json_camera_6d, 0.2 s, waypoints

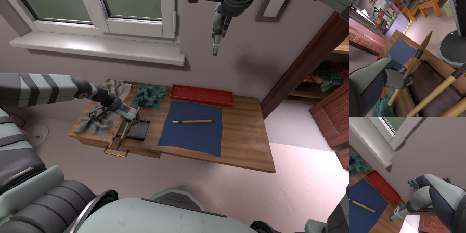R 115 -209 378, 0 57 82, 17 -81 56, 81, tips 13 -10 103, 18 89 104, 3 90 105, -11 90 102. L -199 34 637, 0 57 82, -99 -14 9, 0, tips 12 -38 103, 17 -43 105, 4 -45 104, -11 -43 101. Base. Head 10 55. Camera 1410, 0 -57 -82
{"right": {"position": [0.115, -0.209, 0.378], "rotation": [-0.985, -0.143, 0.100, 0.175, -0.808, 0.563], "gripper": 0.081, "thumb": [0.013, -0.010, 0.103], "index": [0.018, 0.089, 0.104], "middle": [0.003, 0.090, 0.105], "ring": [-0.011, 0.090, 0.102]}, "left": {"position": [-0.199, 0.034, 0.637], "rotation": [-0.169, 0.812, -0.558, -0.986, -0.141, 0.093], "gripper": 0.000, "thumb": [0.012, -0.038, 0.103], "index": [0.017, -0.043, 0.105], "middle": [0.004, -0.045, 0.104], "ring": [-0.011, -0.043, 0.101]}, "base": [0.000, 0.000, 0.000], "head": [0.175, 0.961]}

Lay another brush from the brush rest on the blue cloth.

{"right": {"position": [0.115, -0.209, 0.378], "rotation": [-0.985, -0.144, 0.100, 0.175, -0.808, 0.562], "gripper": 0.081, "thumb": [0.013, -0.010, 0.103], "index": [0.018, 0.089, 0.104], "middle": [0.003, 0.090, 0.105], "ring": [-0.011, 0.090, 0.102]}, "left": {"position": [-0.197, 0.026, 0.627], "rotation": [-0.156, 0.811, -0.564, -0.988, -0.132, 0.083], "gripper": 0.000, "thumb": [0.014, -0.042, 0.102], "index": [0.017, -0.037, 0.103], "middle": [0.004, -0.044, 0.104], "ring": [-0.011, -0.042, 0.101]}, "base": [0.000, 0.000, 0.000], "head": [0.175, 0.961]}
